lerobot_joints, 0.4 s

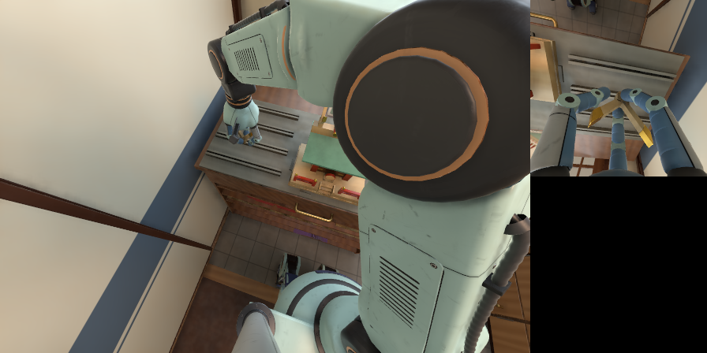R joints -48 27 90 -6 58 -19, 349 394 154, -1 1 -100, 34 94 1, 18, tips 0 -23 147, 12 6 148, -13 7 148. Torso joints 276. Base. Camera 30 228 641, 40 12 -91, 30 -95 0
{"j1.pos": -47.9, "j2.pos": 26.6, "j3.pos": 90.1, "j4.pos": -5.9, "j5.pos": 58.1, "j6.pos": -19.3, "grip.pos": 12, "thumb_x.pos": 0.0, "thumb_y.pos": -22.6, "thumb_z.pos": 146.8, "index_x.pos": 11.6, "index_y.pos": 5.5, "index_z.pos": 148.0, "middle_x.pos": -13.2, "middle_y.pos": 6.6, "middle_z.pos": 148.4, "t1.pos": 276.1, "forward.pos": 0.0, "left.pos": 0.0, "turn_left.pos": 0.0}

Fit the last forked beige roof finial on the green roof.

{"j1.pos": -42.0, "j2.pos": 16.4, "j3.pos": 93.9, "j4.pos": -5.2, "j5.pos": 64.8, "j6.pos": -12.4, "grip.pos": 2, "thumb_x.pos": 0.0, "thumb_y.pos": -23.3, "thumb_z.pos": 146.9, "index_x.pos": 7.8, "index_y.pos": 4.9, "index_z.pos": 146.6, "middle_x.pos": -9.4, "middle_y.pos": 5.8, "middle_z.pos": 146.9, "t1.pos": 276.1, "forward.pos": 0.0, "left.pos": 0.2, "turn_left.pos": 0.0}
